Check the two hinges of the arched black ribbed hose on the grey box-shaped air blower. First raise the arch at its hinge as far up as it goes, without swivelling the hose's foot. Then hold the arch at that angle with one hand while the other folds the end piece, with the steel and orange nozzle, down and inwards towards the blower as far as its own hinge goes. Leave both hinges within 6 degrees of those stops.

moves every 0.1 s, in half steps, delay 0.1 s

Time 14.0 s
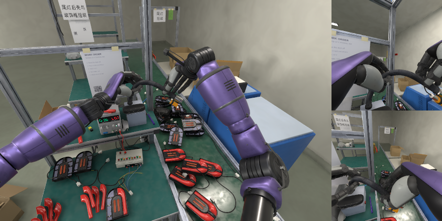C535 R501612464453587516524495597023t526554717i536604719m507603719r478602713l451602691e585620331 L461616471565549557520562424024t537411708i537362720m507360719r478363713l452340690e361612296

R501502496504500508500 Lt500480491r501507499
R501510496506500515500 Lt498480491m501511498r501507499
R501522498505500523500
R496532499506500527500 Li500511499m501511498
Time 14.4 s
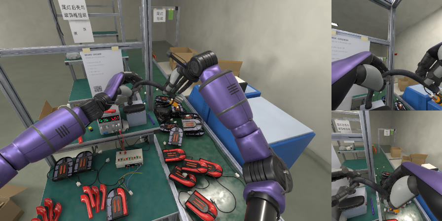C535 R502613464447583519524494597023t526554717i536604719m507603718r478602713l451602691e587622329 L462617471565549557520562424023t536409708i537361720m507358720r478361713l452340690e361613296

R492538499507500530500 Lr502510499
R490536499509500530500t504524494e517554480
R487536500509500530500e513554481
R487536500507500530500e504552487
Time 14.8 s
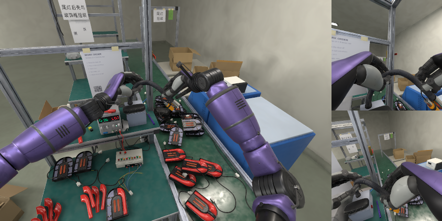C535 R500619465432570523525492596023t526554717i536604719m507603718r478603713l451602691e596632322 L462617471565550557520562424023t536408708i537360720m507358720r479360713l452340690e361612296

R485536501507500530500e502552486
R482536503507500530500
R483530501506500527500
R485526501505502523500
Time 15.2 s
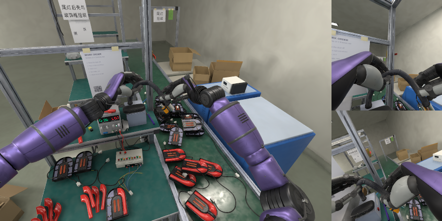C535 R497624466419553527526491596023t526554717i536604719m507603718r478603713l451602691e603641314 L462617471565550557520562424023t536408708i537360720m507357720r479360713l452340690e361612296

R487520500503502516500t504525493
R488514498503502511500 L500508481
hold
hold
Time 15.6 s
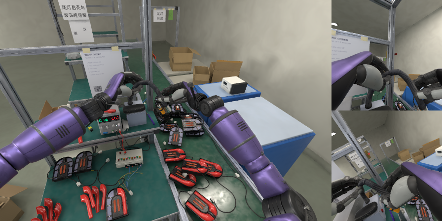C535 R496626466414543529528490596023t527554717i536604719m508603718r478603713l451602691e605646310 L462617471565550557520562424023t536408708i537360720m507357720r479360713l452340690e361612296

R492506499497500501500
hold
hold
R492506498t503518495i500490496m500495498r500499500 L498506480t499486493i500502500m500503500r500502500
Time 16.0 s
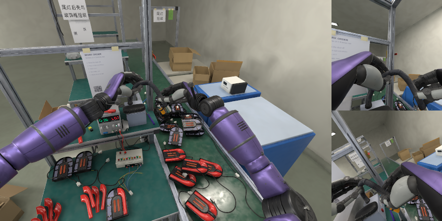C535 R496626466414543528527491596023t526554717i536604719m508603718r478603713l451602691e605646310 L462617471565550557520562424023t536408708i537360720m507357720r479360713l452340690e361612296

R494504498t501506499i500496499m500498500r500499500 Lt500495498i500501500m500501500r500501500
R497504497t500499500i500501500m500501500r500501500l500501500 L494504479t500501500i500499500m500499500r500499500l500499500
R502502494t500498500i500502500m500502500r500502500l500503500 L492500479t500503501i500499500m500499500r500499500l500498499
R509498492t500497500i500503500m500504500r500504500l500504500 L488498477t500504501i500498500m500498500r500498500l500496499
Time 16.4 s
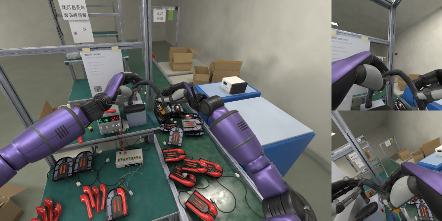C535 R496626466414543528527491596026t526552718i536605720m507604718r478603713l451603691e605646310 L461617470565550557521561424027t535409709i537358720m507355720r478358713l452340690e359613296

R518492489t500496500i500504500m500504500r500505500l500505500 L483494474t500504500i500497499m500497499r500496500l500494498
R541482484t500490500i500515500m500514500r500512499l499517500 L476486465500500500500t496529505i500489499m500490499r500489500l499489495
R559472479t500483500i500519500m500521501r500523500l500519501 L467480451t493556508i500482499m500483499r500482499l499485493
R565466475t500482500i500520500m500523501r500518500l499525500 L467492434498504499500t494555508i500477500m500477499r500477499l499485493
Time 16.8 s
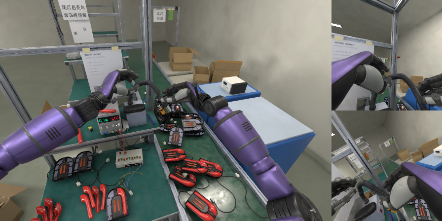C535 R501624464414542529528492596044t526545718i537616719m507614718r478613713l451615692e607645308 L455611466564548560524562426051t533427712i537350719m507348720r478350713l451332686e350614297

R565466475t500489500i500513500r500516500l501518499 L472506424t495555504i500476501m500475500r500475499
R568470478 L479516422t498538501i500480499m500481500r500484500e428546489
R570470479 L479512424t498527499i500491499m500490500r500490500e447576489
R571466477 L479506424i500501500m500499500r500499500l500498499e465598484
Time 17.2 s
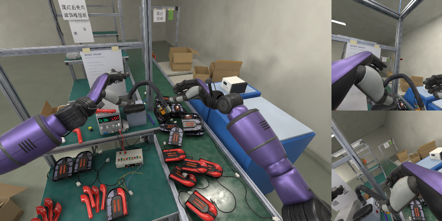C535 R515617460414542529528491596076t526531718i537632720m507633719r478633713l451637691e615640301 L448610450565547560527559424147t527493719i537321719m507319719r478323713l451321681e329623295

R562470476 L478498432i500498499m500504500r500502500e483598482
R550474481 L480498445t500502500i500503500m500506500r500505500e501590484
R531486489 L487502468m500506500r500506500e508556490
R513496494 Li500506500m500506500r500507500e508520496
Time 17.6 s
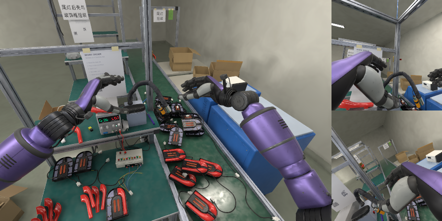C535 R526611456414542529528492596076t526530718i537633720m507633719r478634713l452638691e620635295 L442609437564549559524561425152t526501718i537322719m507323719r478325713l451319680e323645291

R503498497 Li500507500m500506500r500506500
Li500508500m500507500r500506500
Li500507500m500507500l500502501
Lr500502500l500503502
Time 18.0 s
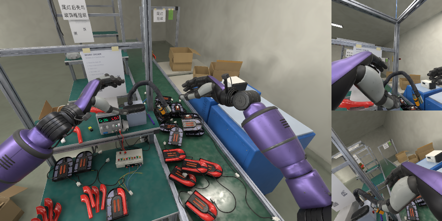C535 R527611455414542528527492596076t526530718i537633720m507633719r478634713l452638691e621634294 L443610437565549558522561424144t526501718i537332719m507331719r478333713l451319680e323648290

Ll500504502
L501500496l500505503
Ll500504502
Ll500503501
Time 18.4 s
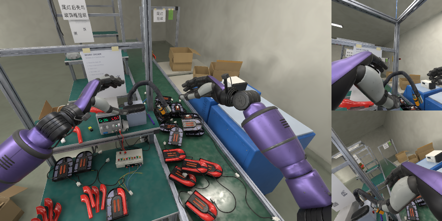C535 R527611456414542528527492596076t526530718i537633720m507633719r478634713l452638691e620634294 L442610437565549558522561424141t526501718i537335719m507334719r478334713l451326684e323649290

Ll500504502
Ll500504502
Ll500503502
hold
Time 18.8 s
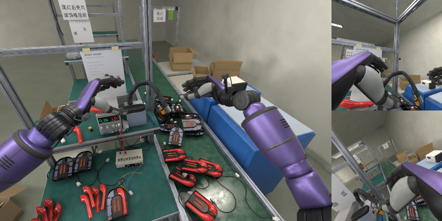C535 R527611456414542528528492596076t526530718i537633720m507633719r478634713l452638691e620634294 L442610437565549558522561424141t526501718i537335719m507334719r478334713l451331686e323649290

hold
hold
hold
hold
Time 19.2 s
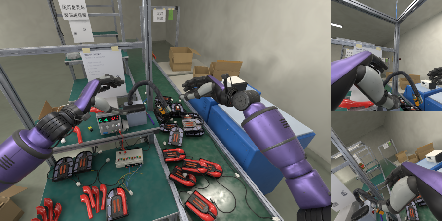C535 R527611456414542528528492596076t526530718i537633720m507633719r478634713l452638691e620634294 L442610437565549558522561424141t526501718i537335719m507334719r478334713l452334688e323649290

done
